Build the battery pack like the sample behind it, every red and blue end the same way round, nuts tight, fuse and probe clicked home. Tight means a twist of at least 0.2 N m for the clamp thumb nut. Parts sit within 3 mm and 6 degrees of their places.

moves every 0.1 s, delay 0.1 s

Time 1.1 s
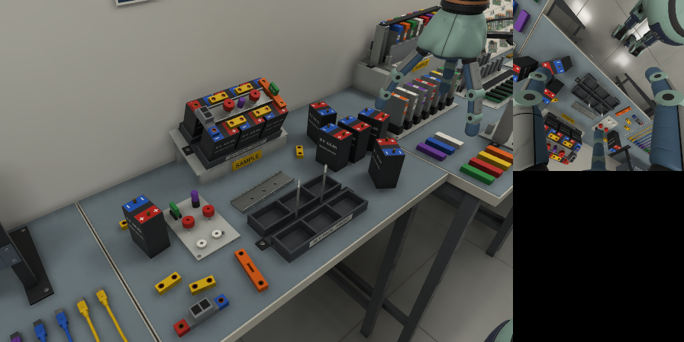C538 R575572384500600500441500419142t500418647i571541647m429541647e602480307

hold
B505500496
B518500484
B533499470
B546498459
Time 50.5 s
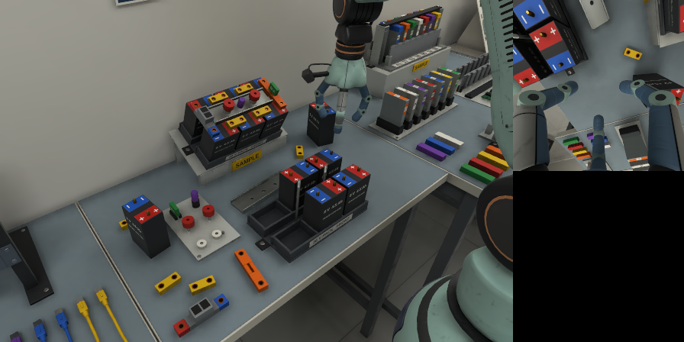C538 R550608436499600498526502596070t500457646i537522646m463521646e568493367

R491503554502517500500
R492502553502517500500
R493502551502516500500
R493502543501514500500
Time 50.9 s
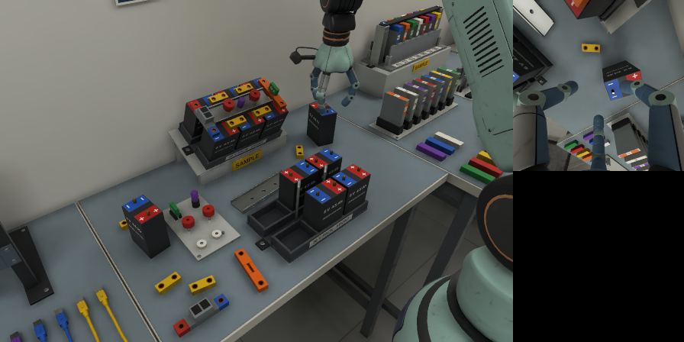C538 R547609460500600499550501587070t500457646i537522646m463521646e566505383

R494502534501511500500
R497505521501506500500
R499508509501503500500
R499507502
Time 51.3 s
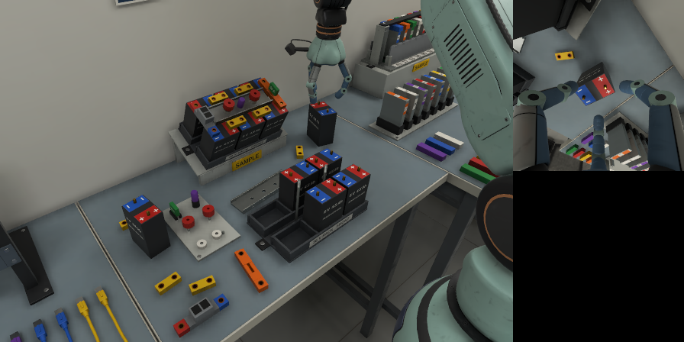C538 R546611473500600499561500579070t500457646i537522646m463521646e564517393

hold
hold
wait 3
R500501500
hold
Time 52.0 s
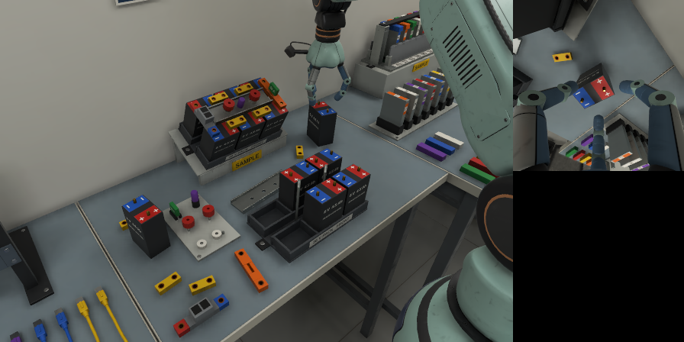C538 R545612473500600500562500579070t500457646i537522646m463521646e564518394

hold
hold
R500507501
R500515502
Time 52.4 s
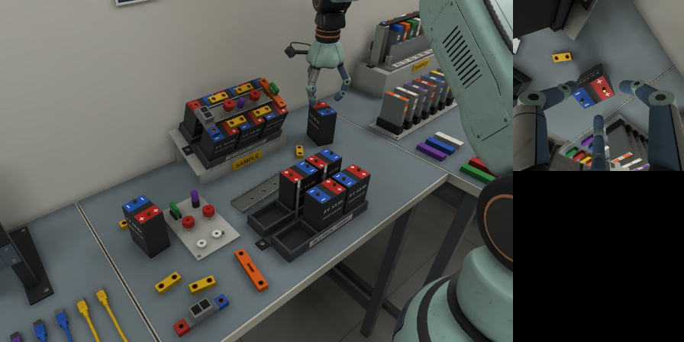C538 R545612473500600500562500579070t500457646i537522646m463521646e564518394

R500520502
R500520501t500505500i495497500m505497500
R500518500t500511500i490494500m510494500
R500514500t500511500i490494500m510494500
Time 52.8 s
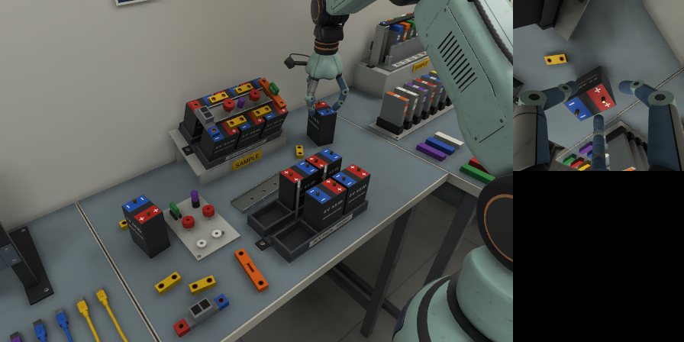C538 R546621473500600500562500579065t500460646i535520647m466520646e564521396

Rt500503500i495497499m504497499
R500502500t500514495i482489492m519488492
Rt500528487i467481480m535479479
Rt500537480i461478470m543474468
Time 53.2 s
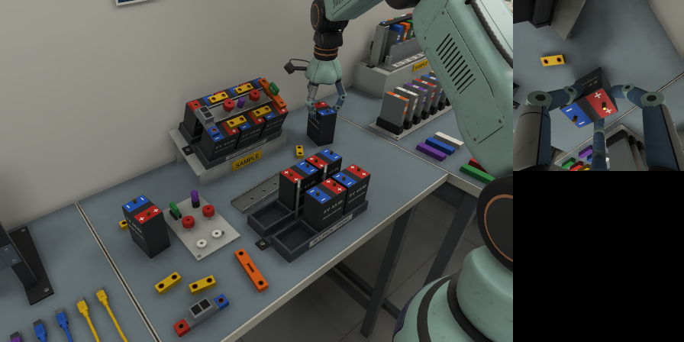C538 R546623473500600500562500579045t500467646i522513644m472518646e564523397

Ri465481474m541473469
Rm539472470
R500498500t500534482
R500489500m538471470
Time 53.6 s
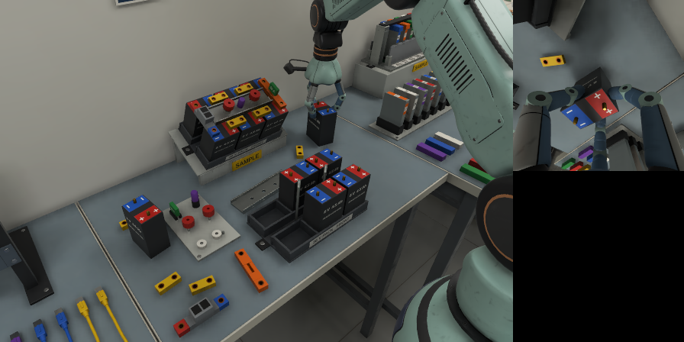C538 R545623474500600500562500579042t500469645i521511643m475519645e563523397

R500480498501499500500
R498474492501495500500
R494472484500491499500i466482475m538470469
R489475473499484499500
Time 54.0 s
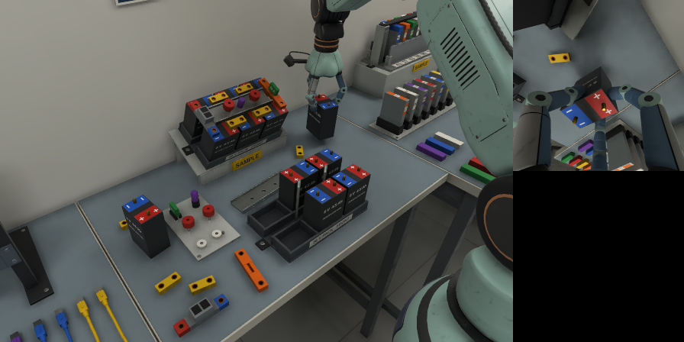C538 R545616471500600501558499582042t500469645i521511643m474518645e564519394

R485477463499478500500
R483477456499474500500
R482476453499473500500
R481476453499473499500
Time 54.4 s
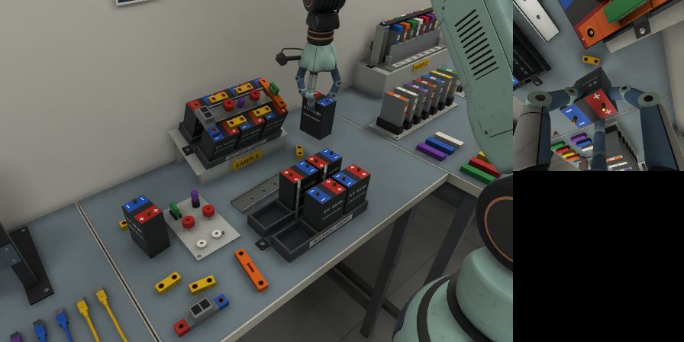C538 R537607455500600501528499596042t500469645i521511643m474518645e562507383

R481477453499473499500
R481476453499472500500i467483476m538469469
R482476453499472500500
R482476453499472499500
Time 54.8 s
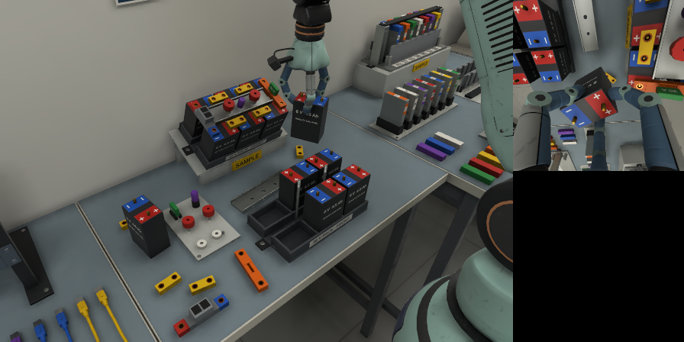C538 R528597436500600501487499599042t500468645i520512643m473517645e561495367

R482476454499473499500
R481476453498472499500
R481476453498472499500
R481476452499472500500
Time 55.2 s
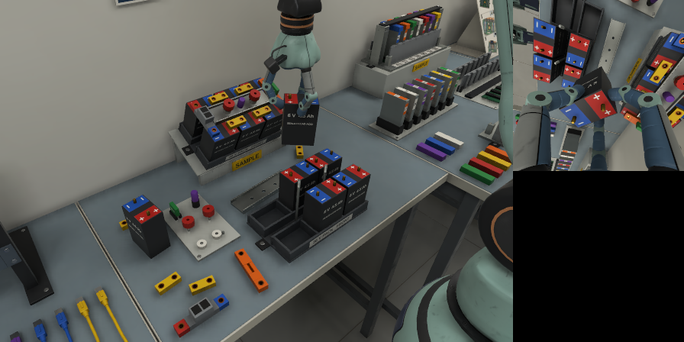C538 R520588416501600501447500585042t500468645i519512642m472517645e563488353

R481476453499473500500i469483477m539469467
R481480453499473500500
R481487454499473499500
R484508461499477499500
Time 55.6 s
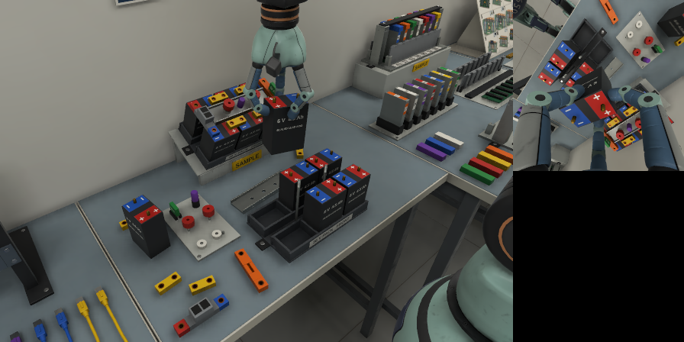C538 R511580396500600501418500557042t500468645i519512642m472517645e568483341

R488530471499482500500
R493546484499490500500t500535481i470483479
R497550495
R499551500500499500500
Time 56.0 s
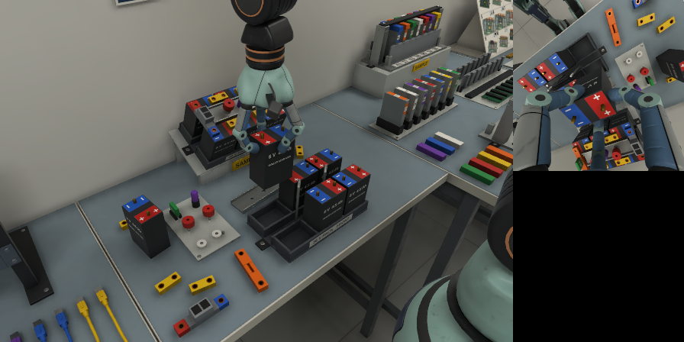C538 R506595385501600500407501537042t500468645i519512642m472516645e565484340

R500546501
R501534500
R501522500
R501509500
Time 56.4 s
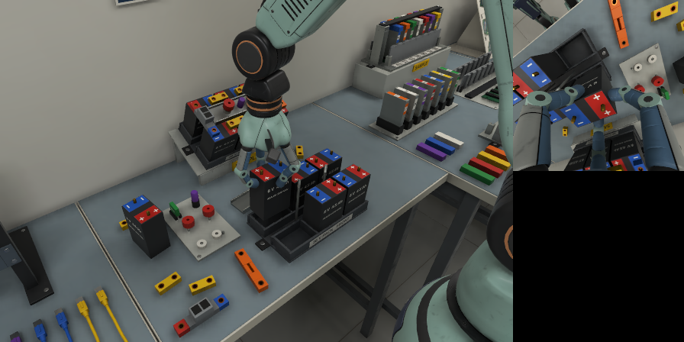C538 R506613385501600500407501536042t500468645i519512642m472516645e556488347

hold
R500497500t500536480i471483480m540469466
hold
R500498500
R500499499502499498500
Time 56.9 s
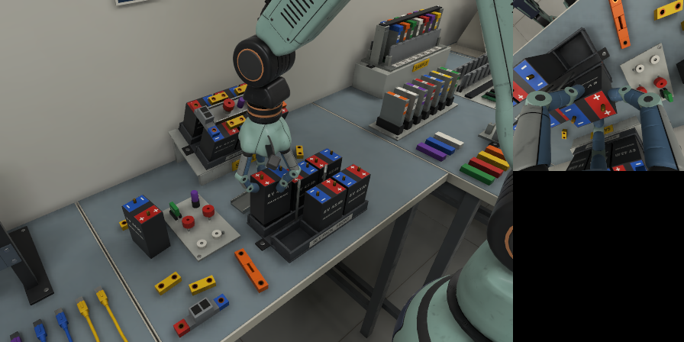C538 R506615385501600500407501537042t500468645i519512642m472517645e554489349

R501500499504498497500
R500501499
R500502499
R500503500i472483481m540468466
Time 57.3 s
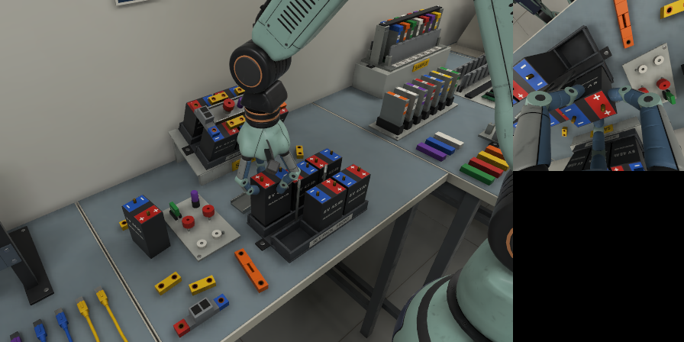C538 R506616385503600503406502535042t500468645i519512642m472517645e553490348

R501503500
R501503499
R500503499
R500503500
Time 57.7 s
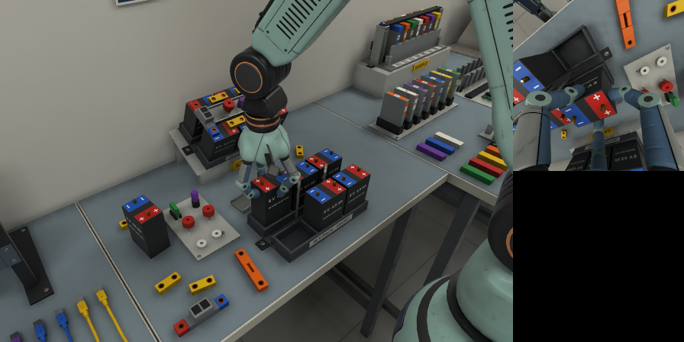C538 R506618385503600503406502535042t500468645i519512642m472516645e552490349

R500503500
R500502500i473483482m540468465
R500502500
R500503500
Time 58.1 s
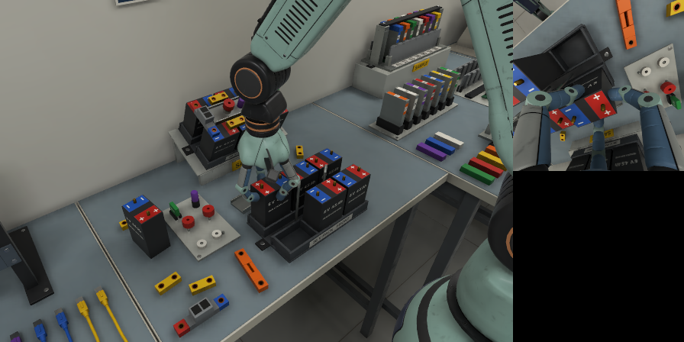C538 R506620385503600503406502535042t500468645i519512642m472516645e551491350

R500503500
R500503500
R500503500
Rt500535481i473484483
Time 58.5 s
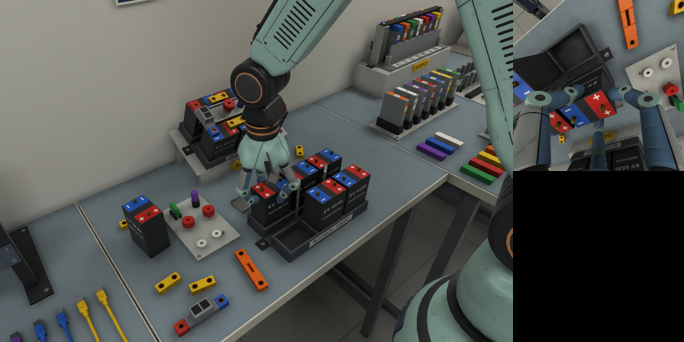C538 R506622385503600503406502535042t500468645i519511642m472516645e550492351

hold
R500498500
Rt500536481i474485484
Rt500537480
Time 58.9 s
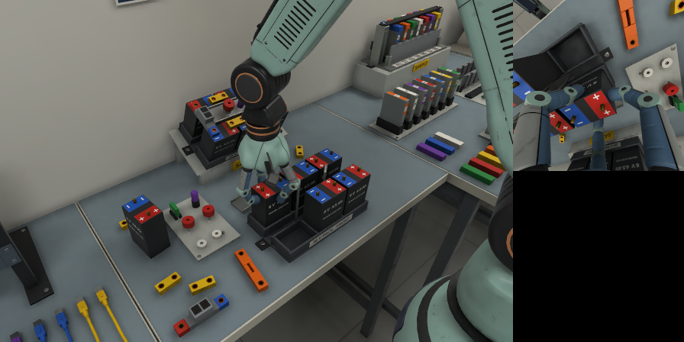C538 R506622385503600503406502535042t500468645i519511642m472516645e550492351

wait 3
R500501500t500520493i486492494m525483487
Rt500499500i499500500m501500500
Rt500498500i501501500m498501500
Rt500498500i502501500m498501500
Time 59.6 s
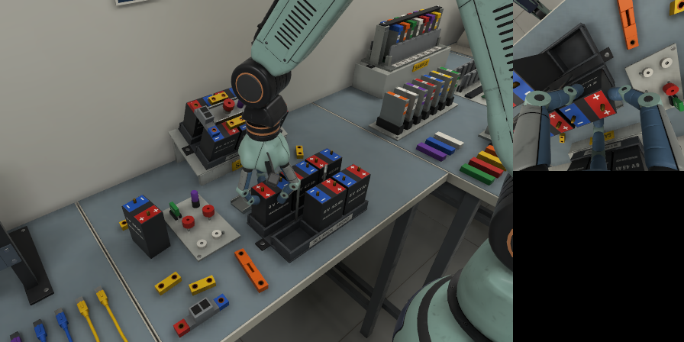C538 R506622385503600503406502535045t500466645i520512643m471517646e550492351

R500501500
hold
R500498500t500494501i509505502m495502501
R500495500t500492501i511506503m494503501
R500489500i511506503
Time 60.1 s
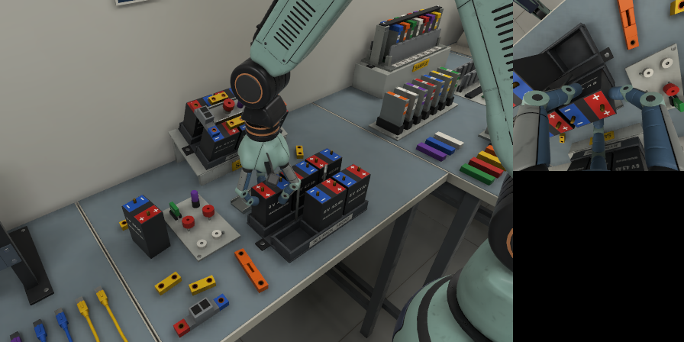C538 R506622385503600503406502535051t500463645i523514643m469518646e550492351

R500481500t500499501i507504502m498501500
R498476499500499500500t500499500i506503501m498501500
R493473498500498500500
R484479496499495500500t500499500m499501500
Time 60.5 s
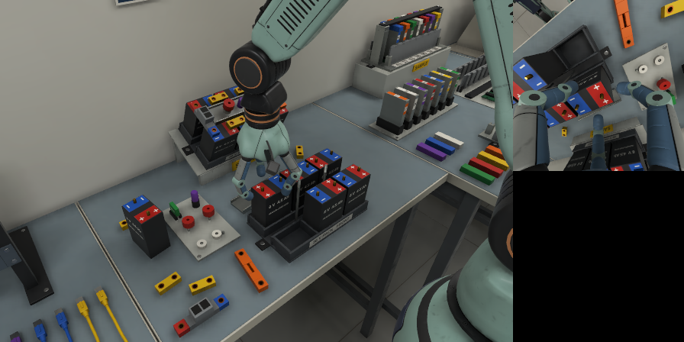C538 R506615385503600503406502535067t500458647i534520647m464521647e554489348

R472489495499492500500
R460498493499489500500i501501500
R452501491499486500500
R449502490499485500500
